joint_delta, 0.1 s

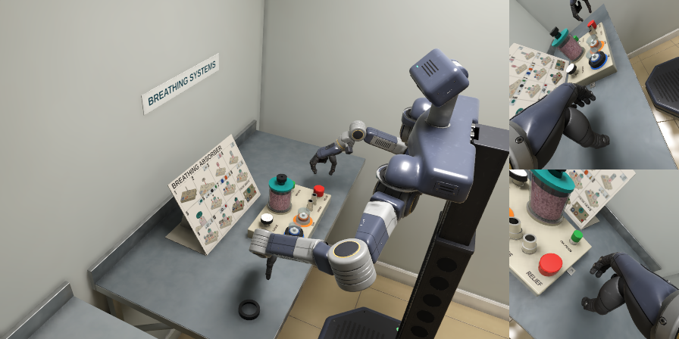R joints 96 45 -94 117 46 -69 2, 413 -280 929, 0 1 -100, 97 25 0, 50, tips 15 14 124, 24 79 125, 7 80 125, -9 40 66, -21 39 59. L joints 79 86 -115 92 -53 51 99, 399 303 906, 0 -1 -100, -29 96 -1, 77, tips 15 -1 124, 21 -93 125, 4 -92 126, -13 -93 122, -27 -91 109. Torso joints 630. Base. Camera 50 1197 1928, 35 -75 -56, -90 -44 3

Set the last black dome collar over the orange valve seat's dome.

R498502503501501498502500t500500500i500500500m500500500r500500499l500500499 L566483483459496452534501t500499500i500500500m500500500r500500500l499497498 T498 B500500500
